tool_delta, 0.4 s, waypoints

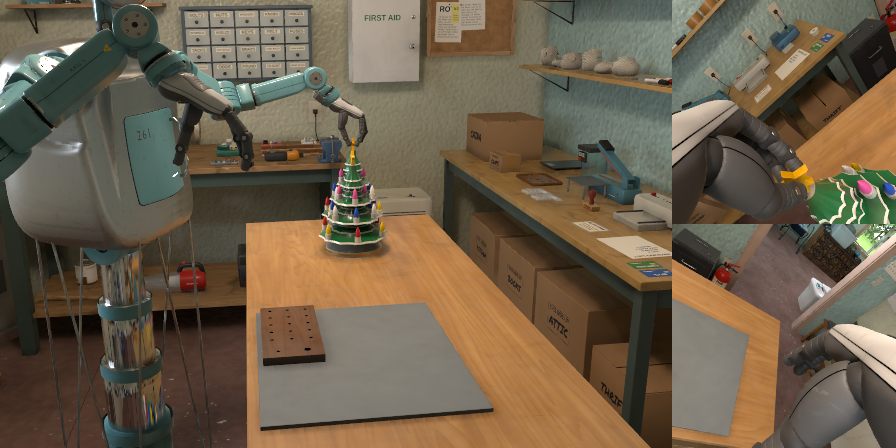R -197 207 1101, 0 100 0, 96 0 -27, 96, tips 15 -12 123, 21 106 124, 4 106 125. L 46 353 2133, 4 100 -2, -99 3 -14, 8, tips 16 -35 124, 24 -57 126, 7 -58 125. Base. Camera 619, 0 28 96, 100 2 0

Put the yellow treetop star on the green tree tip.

R500501500 L500500501500500500510t500504500i500493500m500494500 B500500500
